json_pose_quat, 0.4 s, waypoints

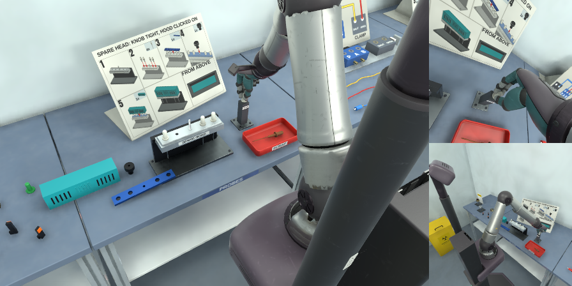R 562 -149 981, 0 1 -100, 99 -15 0, 3, tips 15 38 124, 25 54 126, 6 57 125, -9 40 60, -21 39 54. Base. Camera -160 380 1657, 61 -35 -71, -49 -87 1
{"arm": {"position": [0.562, -0.149, 0.981], "rotation": [0.002, -0.760, -0.650, -0.003], "gripper": 0.003, "thumb": [0.015, 0.038, 0.124], "index": [0.025, 0.054, 0.126], "middle": [0.006, 0.057, 0.125], "ring": [-0.009, 0.040, 0.060], "little": [-0.021, 0.039, 0.054]}, "base": [0.000, 0.000, 0.000]}

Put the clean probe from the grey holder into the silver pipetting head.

{"arm": {"position": [0.562, -0.149, 1.026], "rotation": [0.001, -0.759, -0.651, -0.003], "gripper": 0.000, "thumb": [0.016, 0.049, 0.120], "index": [0.023, 0.048, 0.123], "middle": [0.006, 0.051, 0.122], "ring": [-0.010, 0.041, 0.057], "little": [-0.021, 0.040, 0.052]}}
